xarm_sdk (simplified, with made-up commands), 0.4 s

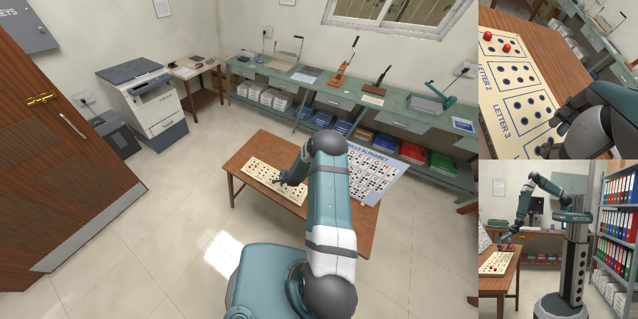R 595 46 90, 1 1 -100, 100 5 1, 23, tips 15 28 124, 21 66 126, 4 65 126. Base. Camera 15 190 962, 62 14 -78, 22 -98 0
arm.set_servo_cartesian([594.8, 45.7, 89.5, 179.7, -0.3, 92.8])
arm.set_gripper_position(201)
arm.move_thumb(14.8, 27.9, 124.2)
arm.move_index(21.0, 65.9, 125.6)
arm.move_middle(3.8, 65.2, 125.6)
base.move(0.0, 0.0, 0.0)

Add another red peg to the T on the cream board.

arm.set_servo_cartesian([552.7, -45.5, 89.3, 179.8, -0.3, 82.9])
arm.set_gripper_position(198)
arm.move_thumb(15.0, 28.2, 124.9)
arm.move_middle(3.8, 65.4, 125.7)
